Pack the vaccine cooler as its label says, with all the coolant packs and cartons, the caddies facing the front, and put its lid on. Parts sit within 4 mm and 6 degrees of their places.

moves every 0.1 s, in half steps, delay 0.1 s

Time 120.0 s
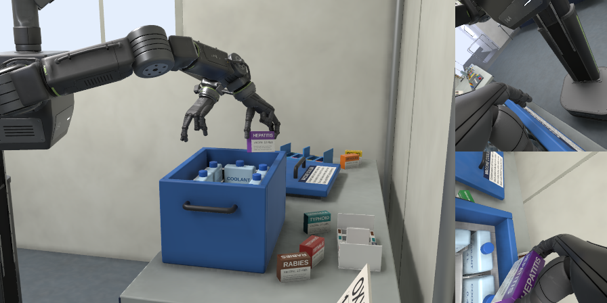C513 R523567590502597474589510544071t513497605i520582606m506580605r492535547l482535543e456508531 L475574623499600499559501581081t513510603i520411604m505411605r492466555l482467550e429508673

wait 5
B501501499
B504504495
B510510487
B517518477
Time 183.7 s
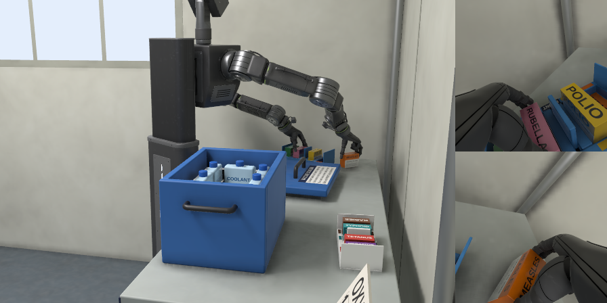C513 R632626782500600499590500543074t512494605i520582606m505580605r491535547l482535543e587549706 L582624813528593479439500420076t513506604i520416606m506419605r492465551l482466546e490565840

R463388519487470498500 L488374514500492500500m500512500e503442538
R445396531486466499500 L482370526500492500500m500512500e498428545
R423416543486466499500 L470378546500490500500t500494501i500501500m499500500e490404557
R406440552483466497500 L460396567500490500500t500489501i500504501m500499500r500500498l500500498e476384568
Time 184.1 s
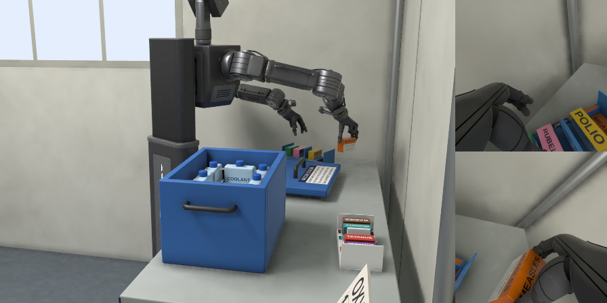C513 R627610784502600493583502556074t512495605i520582606m505580605r491535547l482535543e589542704 L581606815529593480442500418069t512505604i520415606m506432605r492466555l482467550e490557846

R397470556485466497500 L448430589500490500500t500495500i500502500m500503500r499500500l500501500e454400570
R399496556485468497500 L441466599500492502500t500493500i500505499m500505500e436436563
R423520543489472498500 L450506581498492502500t500491499i500504498m500505500l500500501e447480541
R450534528491480498500t501511502m500494500r500501499 L467530551t500490500
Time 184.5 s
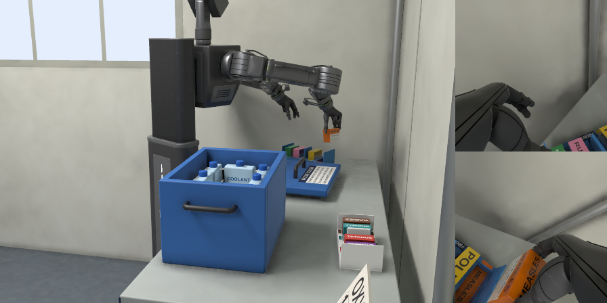C513 R609603794507598484568507573074t512495605i520582606m505580605r491535547l482535543e590541711 L572592830531593482447501415055t512496605i520422607m505436605r491466555l482468550e481540859

R476532511496488499500 L484532523500496500500t500490500i500506499m500501500
Lt500496500i500511500m500501500
Lt500497500i500512500
Lt500499500i500499500m500501500
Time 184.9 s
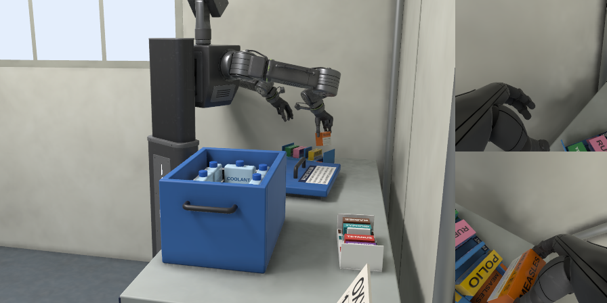C513 R605608796509598482563509577072t513496605i520582606m505580606r492536547l482535543e590543713 L569597835531593482449500414041t512486605i520429605m505437605r491466555l482467550e479542860

Lt501493499i500499500m500503499r500500499l500500499
Lt500499500i500502500m500499500r501500500l501500500
Lt500503501i500501501r500501501
Lt500513501i500493501m500490501r500502512l501502504
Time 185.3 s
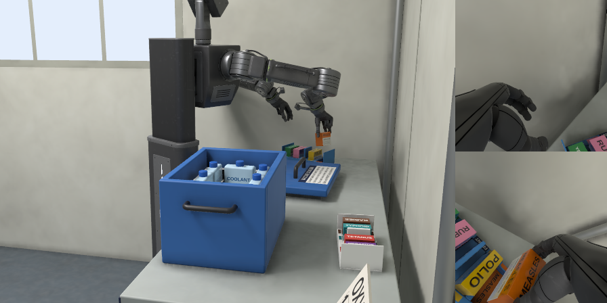C513 R605608796509598482563509577072t513496605i520582606m505580606r492536547l482535543e590543712 L569597835531593482449500414034t513482604i520432606m505439605r491466555l482467550e479542860

Rt499509502m499493500 Lt500520500i499481500m499485502r498491533l500500521
Lt500521498i498480498m498481501r497465545l497481538
Lt500516498i498488498m498485500r498446535l494451534
Lt500510498i499493498m499486498r499457516l492449517
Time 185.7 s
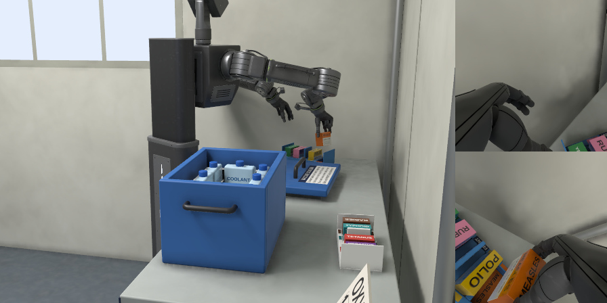C513 R605608796509598482563509577074t513495605i520582606m505580606r492536547l482535543e590543712 L569597835531593482449500414068t513501605i519417606m504424607r490460587l483468571e479542860

Lr501476501l496466500
Lm500495499r501489498l500487496
Lr500492499l501494497
R498514500 Ll500495497
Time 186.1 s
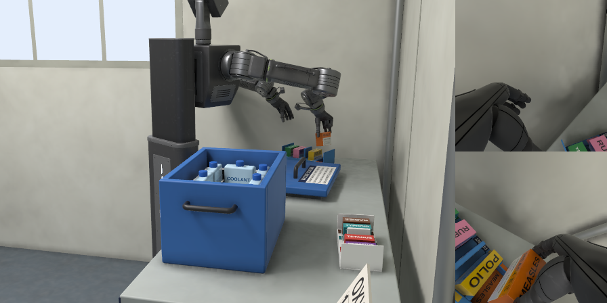C513 R605608796509598482563509577074t513495605i520582606m505580606r492536547l482535543e590543712 L569597835531593482449500414081t513510603i518410604m503411605r490413603l476416588e479542860

R500536500498498498500 Lr500498500
R499556496
R500566492
R499560492
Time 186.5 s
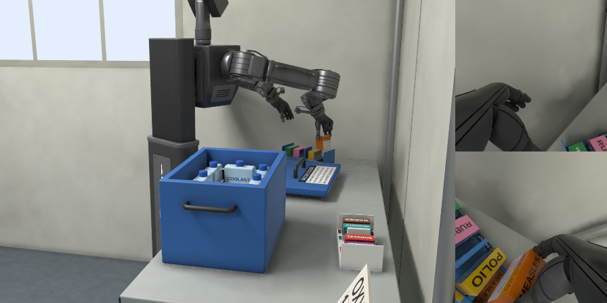C513 R605613796510598481562509578074t513495605i520582606m505580606r492536547l482535543e589545714 L569597835531593482449500414081t513511603i518410604m503410605r490410602l477415588e479542860

R497546494
R497528496
R498516498
R499508504
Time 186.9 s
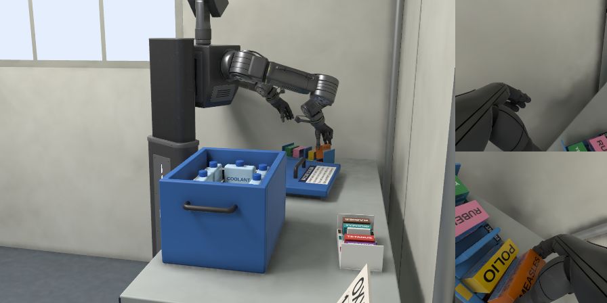C513 R605622795510598481562509578074t513495605i520582606m505580606r492536547l482535543e588549714 L569597835531593482449500414081t513511603i518410604m503410605r490410602l477415587e479542860

R498502509
R496502511
R496504509e501498516
R496508503502500500500
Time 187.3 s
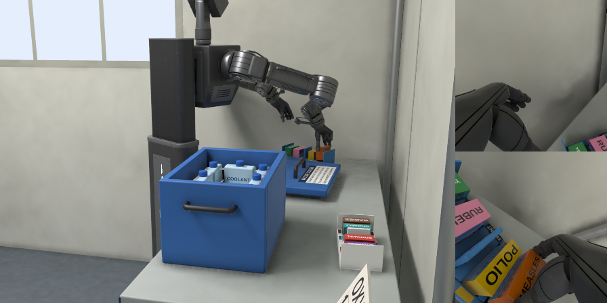C513 R605624796510598481562509578074t513495605i520582606m505580606r492536547l482535543e588550716 L569597835531593482449500414081t513511603i518410604m503410605r490410602l477415587e479542860

R500510498504500501500
R500514492511500506500
R504516487520502508500
R505516483525502512500t499509502i501496501m501493500
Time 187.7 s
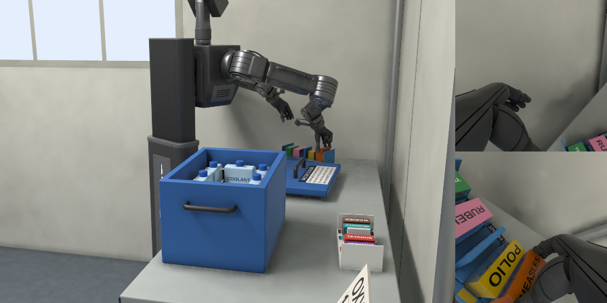C513 R605626796509598483562508578073t513495605i520582606m504580606r492536547l482535543e588550715 L569597835531593482449500414081t513511603i518410604m503410605r490410602l477414587e479542860

R505516481527502511500
R503510483520500508500
Ll500498499
R497500496504500501500
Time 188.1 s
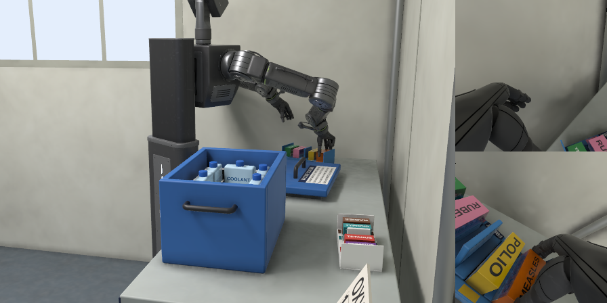C513 R606629794501600498562500578074t512494605i521582606m505580606r492536547l482535543e587552708 L569597835531593482449500414081t513511603i518410604m503410605r490410602l476414587e479542860

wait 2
R498498500t501508502m499494500
Rt500504501i500498500m500497500
R498496500t500499500i500501500m500501500
R498492500
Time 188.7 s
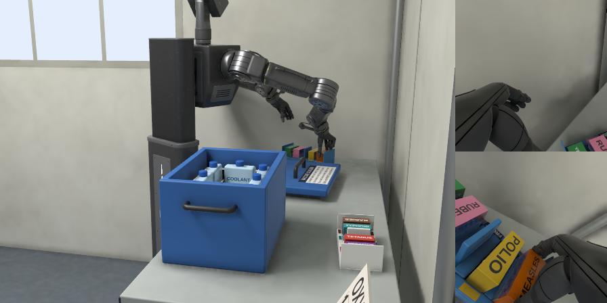C513 R606629794501600499563500578075t512494605i521582606m505581606r492536547l482535543e587552707 L569597835531593482449500414081t513511603i518410604m503410605r490410602l476412586e479542860

R498472500t500499500i500501500m500502500
R498454500500498500500t500499500i500501500m500502500
R496442501500488500500
R494444501500478502500t501502500i499499499m500498499r500498509l501497507
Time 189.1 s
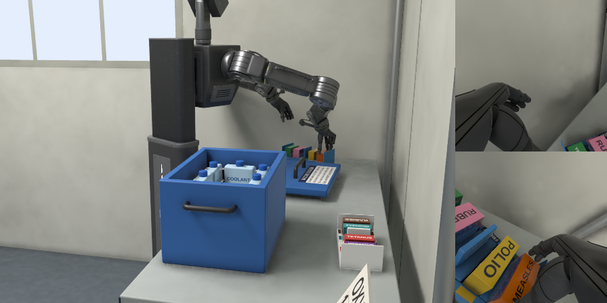C513 R606624794501600499562500578079t512493604i521585606m505583606r492536547l482535543e587550706 L569597835531593482449500414081t513511603i518410604m503410605r490410602l476412586e479542860

R494452501502466502500t501508501i499492500m500491500
R493462503503458504500t501513501i499490500m500488500
R491468506503454504500t500512500i500489500m500488500
R488472510501454504500t500509500i500490500m500488500e507468507
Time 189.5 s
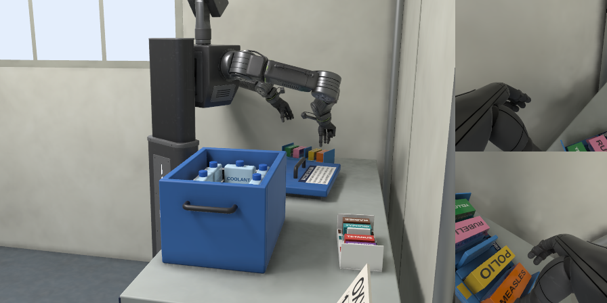C513 R605617794500600500545500590061t513502605i520576606m505574605r492534555l482532550e588545704 L569597835531593482449500414081t513511603i518410604m503410605r490410602l476412586e479542860

R484474513501454504500t500509500i500490500m500488500e509470515
R483476515500454502500t500510500i500489500m500488500
R479480516500454502500t500509500i500488500m500495500
R477484517501454504500t500509500i500494500m500495500
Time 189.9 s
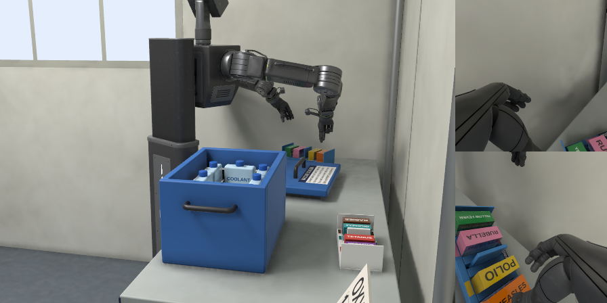C513 R603612797498600500515500599033t513514605i520562606m505559605r492534555l482532550e589539706 L569597835531593482449500414081t513511603i518410604m503410605r490410602l476412586e479542860

R475488517501454504500t500503500m500499500
R475490519501452504500t500505499i500496499m500495499r500500499
R475492521501452504500t500502500i500497500m500499500r500499500
R475496521501452504500t500503499i500498499
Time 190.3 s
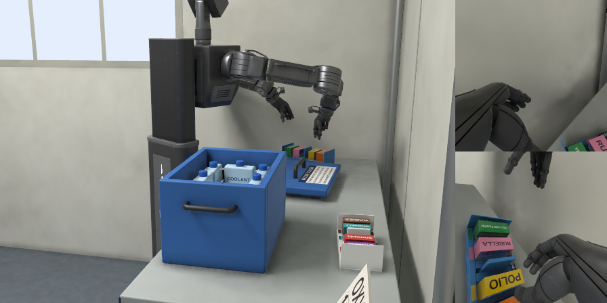C513 R599610800495600499487500599023t513520605i520556605m505555605r492534555l482532550e590541710 L569597835531593482449500414081t513511603i518410604m503410605r490410602l476412586e479542860

R475498521501454504500t500507498i500497499m500498499r500500499l500500499
R473502519498454502500t500502500i500499500m500499500r500501500l500501500
R473502519498454502500i500500501m500501500
R473506519498452502500m500502501r500500501l500500501
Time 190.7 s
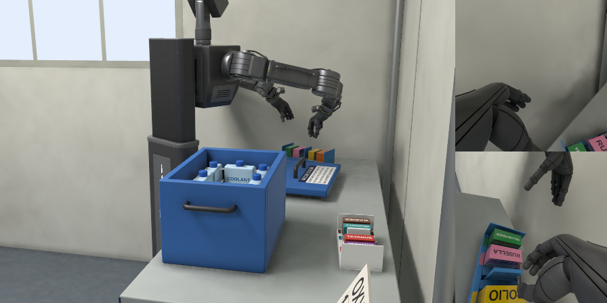C513 R595611803494600497463500593018t513524604i520555605m505555605r492534555l482533550e590544714 L569597835531593482449500414081t513511603i518410604m503410605r490410602l476412586e479542860

R477508519498452502500i500501500m500501500e495516558
R479514516498454502500e493516560
R482518514498456502500e491516561
R485522509498458502500e489518561
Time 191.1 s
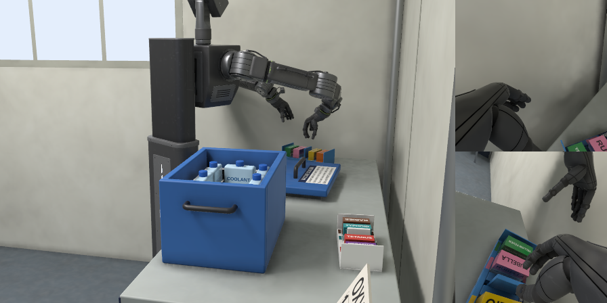C513 R591613806493600494436500577021t513522605i520556605m505556605r492534556l482533550e588547726 L569597835531593482449500414081t513511603i518410604m503410605r490410602l476412586e479542860

R491520506498462502500
R494516503498470500500
hold
hold
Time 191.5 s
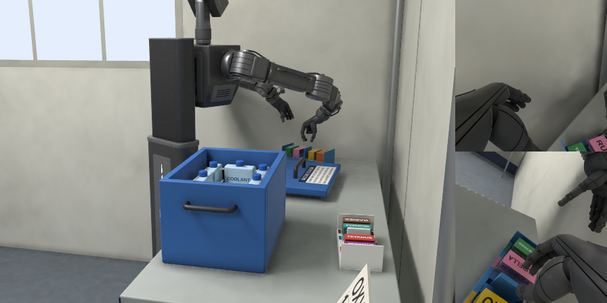C513 R590616807493599492422500563021t513522605i520556605m505556605r492534556l482533550e586550733 L569597835531593482449500414081t513511603i518410604m503410605r490410602l476412586e479542860

R498500498500498500500
hold
hold
R498520498
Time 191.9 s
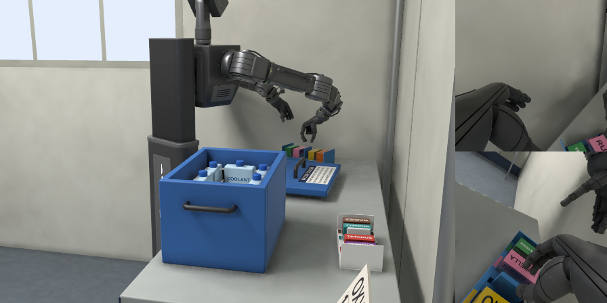C513 R590617807493599492422500562021t513522605i520556605m505556605r492534556l482533550e586550733 L569597835531593482449500414081t513511603i518410604m503410605r490410602l476412586e479542860

R498540498t500501500
R498552498t500506499i500497500m500498500r500500499l500500499
R498548500t500502500i500498500m500499500r500500499
R498532498t500505499m500498500
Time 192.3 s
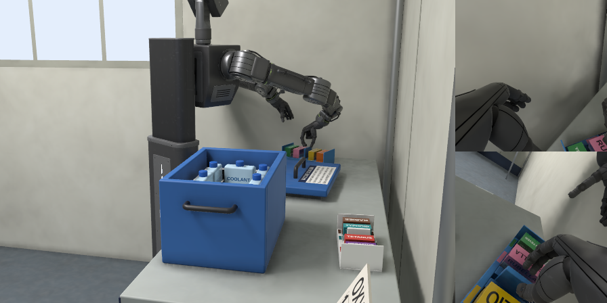C513 R590623807493599492422500562018t513525604i520555605m505555605r492534555l482533550e585553735 L569597835531593482449500414081t513511603i518410604m503410605r490410602l476412586e479542860

Rt500498500m500500501r500500501
R496504499m500501501r500500501l501500501
Rt500501501i500497500m500499501
Rt500503500i500495500m500496500 L498500500
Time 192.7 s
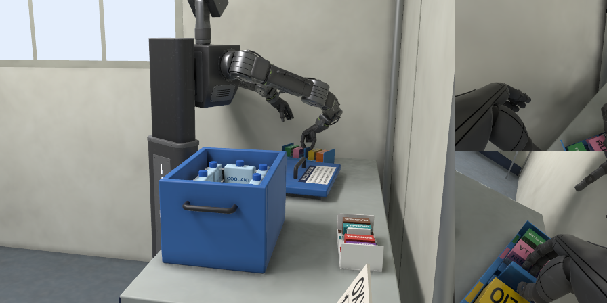C513 R590626807493599492422499562016t513525604i520554605m505553605r492534556l482533550e584555736 L569597835531593482449500414081t513511603i518410604m503410605r490410602l476412586e479542860

Rt500504500i500495500
Rt500505500i500495500m500496501
Rt500505500i500495500m500496501
R500500498i500494500m500496501
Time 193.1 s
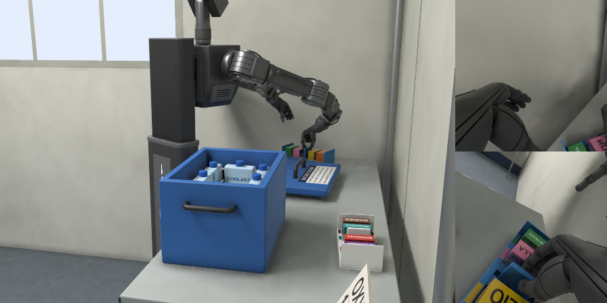C513 R590626807493599492422499562007t513529605i520548606m505548605r492534556l483533550e584555736 L569597835531593482449500414081t513511603i518410604m503410605r490410602l476412586e478542860

Rt500499500i500494500m500501500
Rt501508497i499496498m500496498r500500499l500500499
Rt502517494i498493496m499493496r500500497l500500498
Rt502523491i497491495m499490495
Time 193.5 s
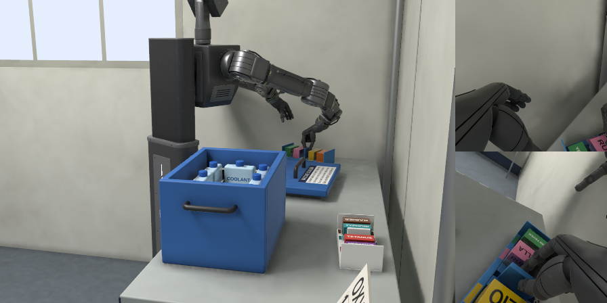C513 R590626807493599492422499562004t513530605i521546606m505546605r492534555l482533550e584555736 L569597835531593482449500414081t513511603i518410604m503410605r490410602l476412586e478542860

Rl501500498
Ri497490496m499490495r500500498l501500498
Rr500500498
Rr500500498l500500498
hold
Rr500500498l500500498
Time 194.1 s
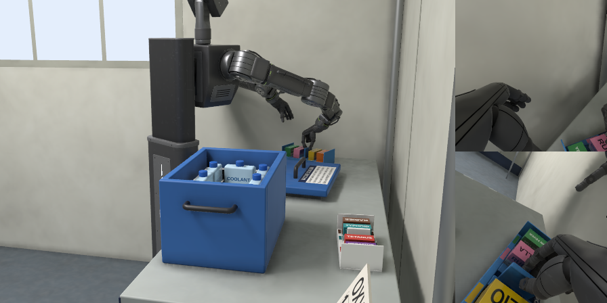C513 R590626807493599492421499562003t512531604i519546605m504546605r492534551l483533546e584555736 L569597835531593482449500414081t513511603i518410604m503410605r490410602l476412586e479542860

R500498500
R500480500498504498500
R500462500498510498500r500501498l500501498
R500442498500522500500
R497436496500534500500e522462453
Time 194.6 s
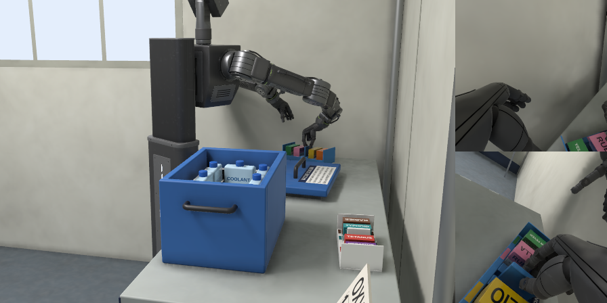C513 R590622807493599492425500566003t512531604i519547606m504546605r492534549l482534544e585553733 L569597835531593482449500414081t513511603i518410604m503410605r490410602l476412586e478542860

R499430496500542500500
R500432498500544500500i498489495r499501499l500501500
R502432498500546500500
R501434496502546500500
